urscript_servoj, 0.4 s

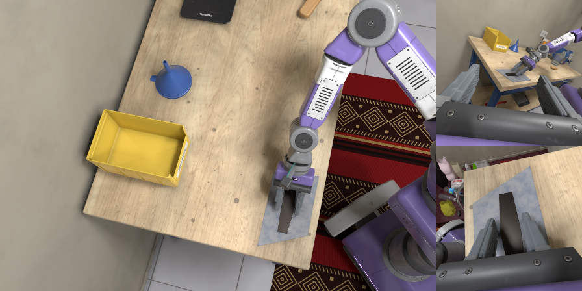R joints -89 -48 -131 125 -23 11 97, 360 -310 924, 48 47 -74, 70 -71 0, 42. L joints 29 37 3 117 64 74 36, 410 108 1118, 16 -99 -7, -96 -17 21, 94. Torso joints 329. Camera 520 -158 2077, -7 -33 -94, -86 51 -11
servoj([-1.5611, -0.8461, -2.2847, 2.1841, -0.4029, 0.1995, 1.6885]) # right
rq_move(141) # right
servoj([0.5034, 0.6478, 0.0553, 2.0408, 1.1161, 1.2922, 0.6202]) # left
rq_move(0) # left
set_torso([0.329])

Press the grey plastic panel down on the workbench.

servoj([-1.3985, -0.7197, -2.1068, 2.2749, -0.3304, 0.2804, 1.6818]) # right
rq_move(79) # right
